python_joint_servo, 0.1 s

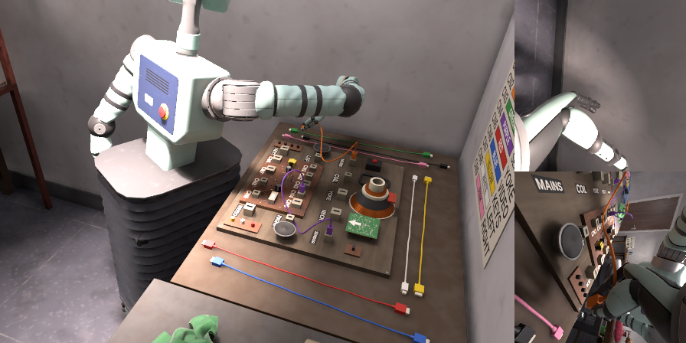R joints 87 48 -83 74 -90 130 -40, 446 -136 885, -28 58 -77, -92 -40 4, 3, tips 3 25 105, 15 43 106, 5 38 53. L joints -31 15 -38 53 23 100 99, 53 303 590, 94 1 35, -27 -61 74, 81, tips 13 10 103, 18 -89 104, 3 -90 105. Torso joints 197. Base. Camera -553 -1070 1613, 53 63 -56, 78 -62 4
right.servo_j([1.521, 0.837, -1.455, 1.294, -1.566, 2.272, -0.699])
right.gripper.move(0.003)
right.move_thumb(0.003, 0.025, 0.105)
right.move_index(0.015, 0.043, 0.106)
right.move_middle(0.005, 0.038, 0.053)
left.servo_j([-0.546, 0.261, -0.667, 0.924, 0.397, 1.739, 1.731])
left.gripper.move(0.081)
left.move_thumb(0.013, 0.010, 0.103)
left.move_index(0.018, -0.089, 0.104)
left.move_middle(0.003, -0.090, 0.105)
torso.move(0.197)
base.move(0.000, 0.000, 0.000)

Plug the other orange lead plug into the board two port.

right.servo_j([1.563, 0.659, -1.597, 1.057, -1.641, 2.383, -1.070])
right.gripper.move(0.000)
right.move_thumb(0.014, 0.046, 0.099)
right.move_index(0.018, 0.025, 0.097)
left.servo_j([-0.546, 0.260, -0.667, 0.923, 0.394, 1.742, 1.730])
left.move_middle(0.003, -0.089, 0.105)
